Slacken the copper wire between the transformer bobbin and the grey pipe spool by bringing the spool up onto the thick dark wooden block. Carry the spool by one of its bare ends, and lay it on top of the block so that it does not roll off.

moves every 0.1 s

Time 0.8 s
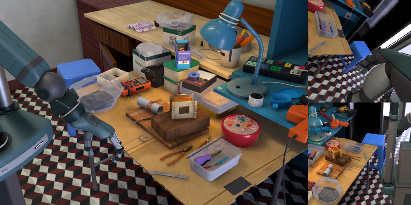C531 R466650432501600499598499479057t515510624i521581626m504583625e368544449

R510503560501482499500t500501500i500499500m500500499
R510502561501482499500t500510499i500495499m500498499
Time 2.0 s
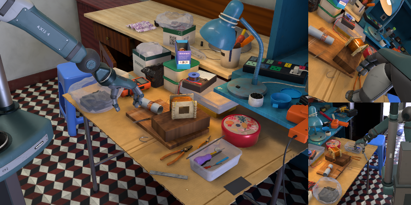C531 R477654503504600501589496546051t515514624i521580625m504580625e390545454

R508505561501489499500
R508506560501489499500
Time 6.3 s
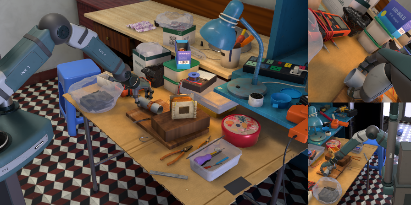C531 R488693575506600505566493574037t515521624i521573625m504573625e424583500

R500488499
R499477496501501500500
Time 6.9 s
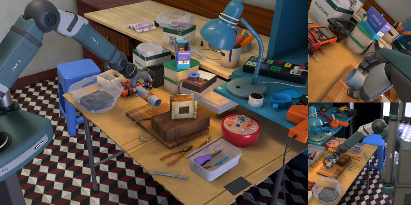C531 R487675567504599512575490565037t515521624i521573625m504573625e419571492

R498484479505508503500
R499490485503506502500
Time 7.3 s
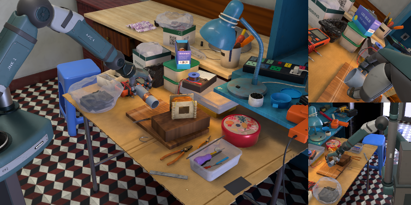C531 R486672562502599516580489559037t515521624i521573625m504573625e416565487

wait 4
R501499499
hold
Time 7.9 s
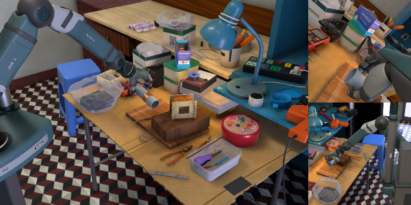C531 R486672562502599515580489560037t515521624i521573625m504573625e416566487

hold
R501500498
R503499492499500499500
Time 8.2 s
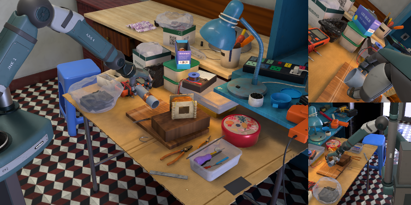C531 R486672562502599515580489560037t515521624i521573625m504573625e417565487

R507497484499500497500
R513496473499501495500
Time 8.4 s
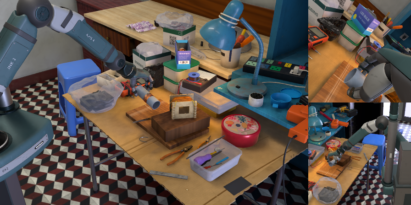C531 R488671559504599514579488560037t515521624i521573625m504573625e417565486

R517496465498501494500
R521497461497502494500
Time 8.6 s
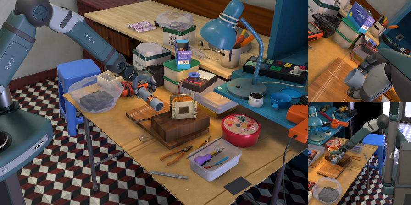C531 R491671552508599513579485559037t515521624i521573625m504573625e417563483

R522499461497503495500
R523502464498504496500
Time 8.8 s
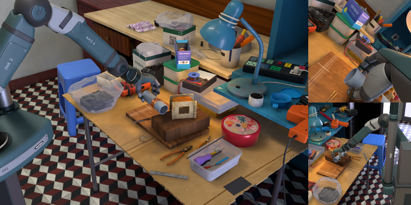C531 R496670544512599511580483558037t515521624i521573625m504573625e418562480

R522504468499504496500
R519509474499504497500
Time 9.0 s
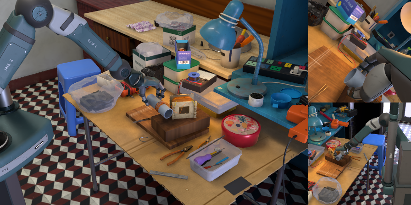C531 R501671538515598510581482556037t515521624i521573625m504573625e420563478

R516514480499503497500
R512517488
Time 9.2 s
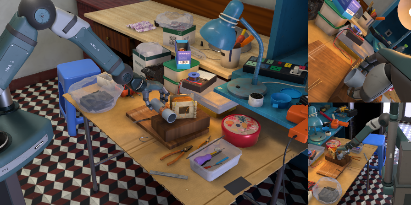C531 R503673534517598510582481554037t515521624i521573625m504573625e422564477

R507516494500501499500
R503514497
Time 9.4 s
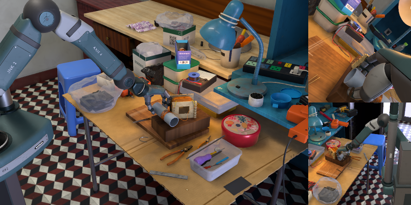C531 R505677533518598509582480554037t515521624i521573625m504573625e424566478

R501510498
hold
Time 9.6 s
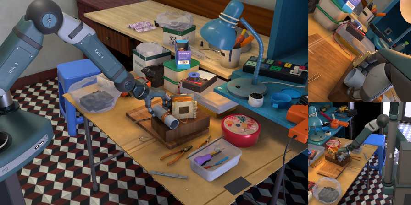C531 R506680532518598509582480553037t515521624i521573625m504573625e426567479

hold
hold
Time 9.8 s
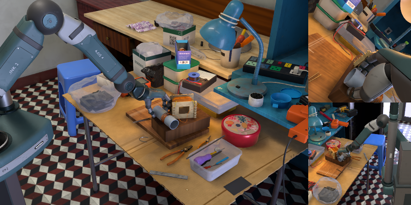C531 R506680532518598509582480553037t515521624i521573625m504573625e426567479

hold
R500500500t501514497i500491498m500495499
Rt499500500i500499500m500499500
Rt500498500i500502500m500502500
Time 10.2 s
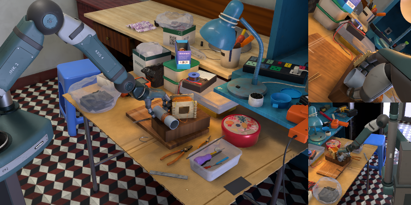C531 R506680532518598509582480553039t515520624i521573625m504574625e426567479

Rt500496500i500504500m500504500
Rt500494500i500507500m500507500
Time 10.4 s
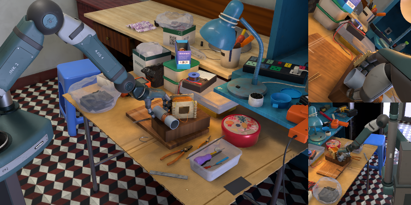C531 R506680532518598509582480553044t515517624i521576625m504576625e426567479

Rt501494500i500506500m500506500
Rt500497500i500503500m500503500
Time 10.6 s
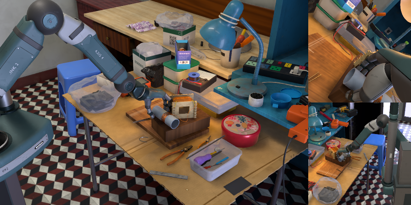C531 R506680532518598509582480553052t515513624i521580625m504580625e426568479

hold
R499495499t500501500
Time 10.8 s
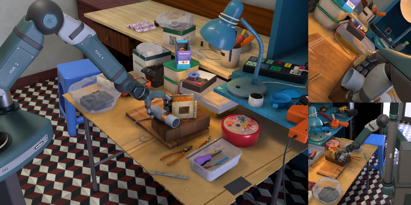C531 R506680532518598509582480553052t515513624i521580625m504580625e426568479

R498488498
R495477497
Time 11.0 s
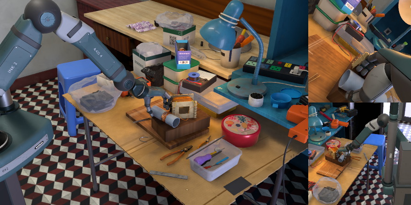C531 R505677532518598509582480553052t515513624i521580625m504580625e425566478

R492467496
R488460494
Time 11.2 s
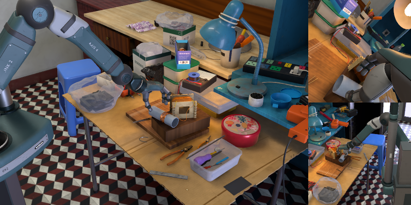C531 R504672531518598509582479553052t515514624i521580625m504580625e421562475

R486459493
R487466493
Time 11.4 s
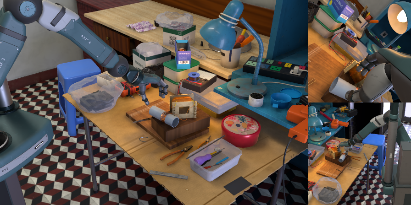C531 R500661529518598510582479553052t515514624i521580625m504580625e415557472

R490475495
R494485497
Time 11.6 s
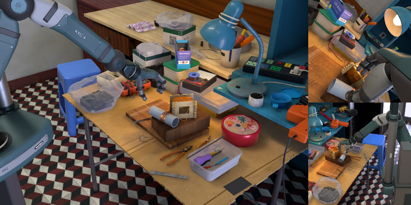C531 R499656528518598510582479553052t515514624i521580625m504580625e411554469

hold
hold
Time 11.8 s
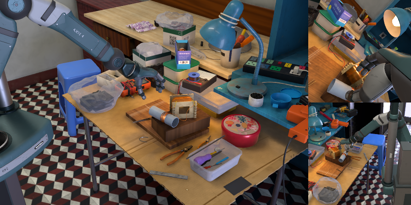C531 R498656528518598510582480553052t515514624i521580625m504580625e409554469

R500500500
hold
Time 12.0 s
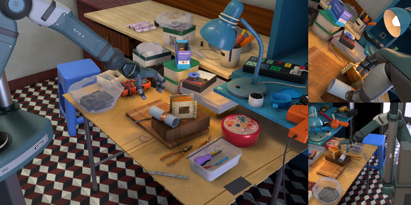C531 R498656528518598510582480553052t515514624i521580625m504580625e409554469

hold
hold
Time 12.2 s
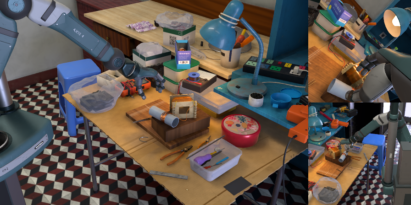C531 R498656528518598510582480553052t515514624i521580625m504580625e409554469

hold
hold
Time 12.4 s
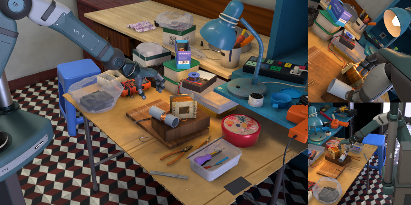C531 R498656528518598510582480553052t515514624i521580625m504580625e409554469

hold
hold
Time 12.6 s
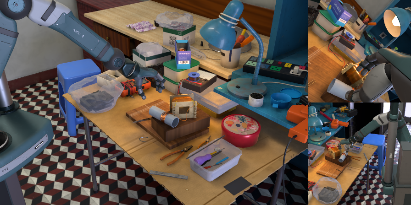C531 R498656528518598510582480553052t515514624i521580625m504580625e409554469

done
